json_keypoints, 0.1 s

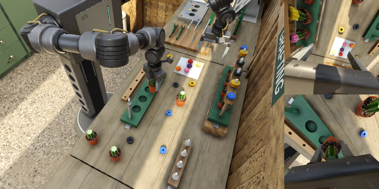R 453 25 92, 1 0 -100, 98 -22 1, 51. L 613 297 204, 0 0 -100, -96 -28 0, 110. Camera 818 -540 847, -38 49 -78, 79 61 0
{"right": {"points": [451.8, 24.5, 212.2, 418.0, 32.6, 91.9, 487.6, 16.9, 92.5]}, "left": {"points": [612.5, 297.4, 323.9, 550.4, 278.9, 203.9, 675.1, 315.7, 204.0]}}

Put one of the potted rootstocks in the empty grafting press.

{"right": {"points": [423.9, 30.8, 207.7, 390.4, 38.8, 87.9, 456.2, 23.1, 87.5]}, "left": {"points": [612.7, 297.4, 323.8, 550.6, 278.9, 203.7, 675.3, 315.6, 203.9]}}
